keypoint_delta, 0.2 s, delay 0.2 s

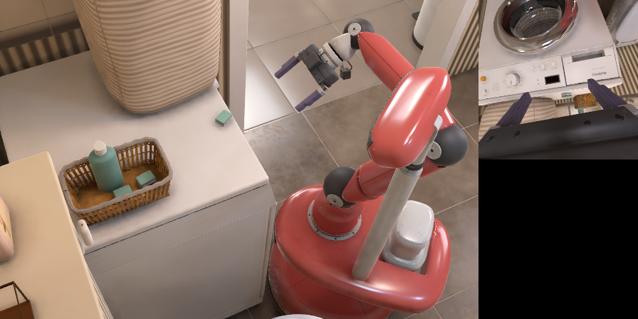R 150 1104 998, -73 61 -30, 41 5 -91, 110. Camera 1973, 1 82 57, 100 -2 0

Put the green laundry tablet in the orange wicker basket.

R500489500
